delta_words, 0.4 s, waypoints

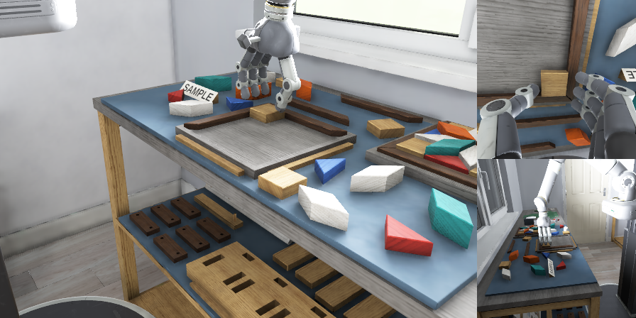R 67 295 988, -9 99 12, -60 -15 78, 65, tips 0 -45 176, 30 43 178, 0 43 178, -30 43 178. Base. Camera 375, 0 42 91, 100 0 0

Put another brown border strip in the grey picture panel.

R right 1 up 12 cw 2 close 24t500513500i500487500m500487500r500487500 B500500500
